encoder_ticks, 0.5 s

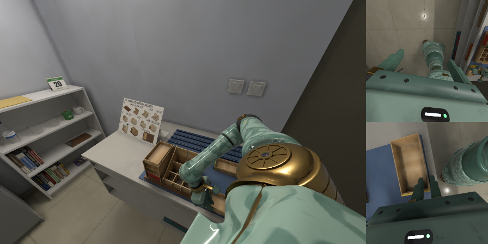R joints 52 71 -99 122 100 -97 71, 159 -349 54, -48 -13 -87, -26 97 0, 16. L joints 139 45 -114 107 158 -111 91, 402 219 461, 0 0 -100, 0 -100 0, 110. Torso joints 425. Base. Head -51 33. Camera 95 -70 663, 52 -66 -54, -78 -62 0
2644,2854,919,3437,3190,943,2856,16,3631,2556,746,3264,3850,788,3088,110,425,0,0,2048,1463,2422

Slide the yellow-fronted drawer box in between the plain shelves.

2618,2828,917,3391,3161,977,2830,16,3631,2555,746,3263,3850,788,3088,110,425,0,0,2048,1463,2422
